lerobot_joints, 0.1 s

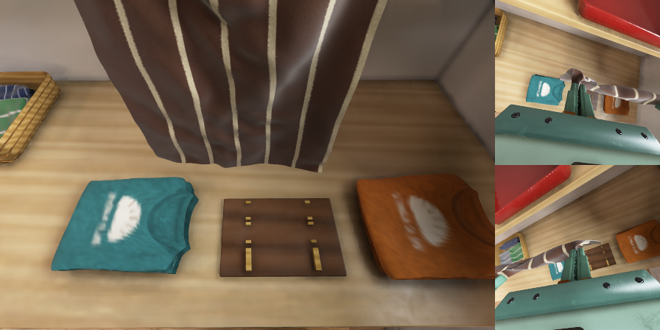R joints 156 33 -78 109 -106 121 -128, 390 -91 1249, 53 13 -84, -11 -97 -22, 2. L joints 149 36 -69 111 162 -133 133, 392 124 1252, 53 -13 -84, -3 -99 13, 3. Torso joints 214. Base. Head 0 54. Camera 194 0 1237, 58 0 -81, 0 -100 0
{"right_j1.pos": 156.2, "right_j2.pos": 32.8, "right_j3.pos": -77.7, "right_j4.pos": 109.4, "right_j5.pos": -106.0, "right_j6.pos": 121.0, "right_j7.pos": -127.5, "right_grip.pos": 2, "left_j1.pos": 149.2, "left_j2.pos": 36.5, "left_j3.pos": -69.0, "left_j4.pos": 110.6, "left_j5.pos": 161.6, "left_j6.pos": -132.9, "left_j7.pos": 132.6, "left_grip.pos": 2, "t1.pos": 214.3, "forward.pos": 0.0, "left.pos": 0.0, "turn_left.pos": 0.0, "pan.pos": 0.0, "tilt.pos": 54.4}

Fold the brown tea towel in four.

{"right_j1.pos": 156.4, "right_j2.pos": 32.4, "right_j3.pos": -76.7, "right_j4.pos": 109.0, "right_j5.pos": -106.2, "right_j6.pos": 122.5, "right_j7.pos": -128.0, "right_grip.pos": 5, "left_j1.pos": 150.3, "left_j2.pos": 36.5, "left_j3.pos": -69.2, "left_j4.pos": 110.3, "left_j5.pos": 162.9, "left_j6.pos": -133.2, "left_j7.pos": 132.8, "left_grip.pos": 4, "t1.pos": 213.6, "forward.pos": 0.0, "left.pos": -0.2, "turn_left.pos": 0.0, "pan.pos": 0.0, "tilt.pos": 54.4}
